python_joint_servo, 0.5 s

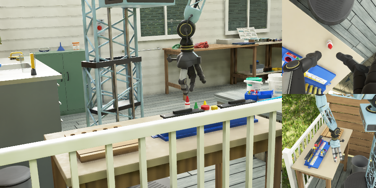R joints -14 69 -7 133 -26 -24 -70, 401 53 119, -3 6 -100, -27 96 7, 41, tips 0 -33 176, 30 125 157, 0 31 178, -30 120 161. Torso joints 879. Camera 1372 -1140 432, -72 66 -21, 68 73 -5
arm.servo_j([-0.238, 1.210, -0.119, 2.320, -0.456, -0.411, -1.224])
arm.gripper.move(0.041)
arm.move_thumb(0.000, -0.033, 0.176)
arm.move_index(0.030, 0.125, 0.157)
arm.move_middle(0.000, 0.031, 0.178)
arm.move_ring(-0.030, 0.120, 0.161)
torso.move(0.879)

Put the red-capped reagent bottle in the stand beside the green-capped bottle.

arm.servo_j([-0.259, 1.242, -0.120, 2.316, -0.437, -0.438, -1.223])
arm.move_thumb(0.000, -0.034, 0.176)
arm.move_ring(-0.030, 0.125, 0.157)
